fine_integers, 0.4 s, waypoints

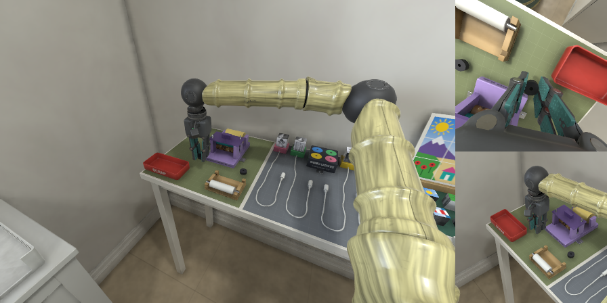R 732 -208 71, 0 0 -100, 67 74 0, 23. Base. Head -25 34. Camera 130 -38 496, 75 -35 -56, -42 -91 0
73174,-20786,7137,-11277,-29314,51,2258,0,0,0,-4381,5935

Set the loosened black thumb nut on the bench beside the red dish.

73239,-20902,2273,-14742,-27716,33,0,-2,0,2,-4365,5943
